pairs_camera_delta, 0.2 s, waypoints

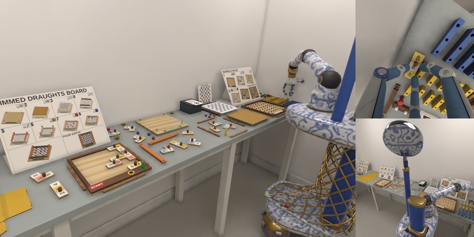R 973 -215 1969, 5 91 42, -76 31 -57, 25, tips 0 -20 146, 18 10 146, -18 10 146. Base. Camera 542, 3 -93 -36

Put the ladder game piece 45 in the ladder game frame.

position x=+1 y=+5 z=+5 rotation rx=+0.4 ry=+0.0 rz=-0.1 grip=+1 index index_x=+1 index_y=+0 index_z=+0 middle middle_x=+0 middle_y=+0 middle_z=+0
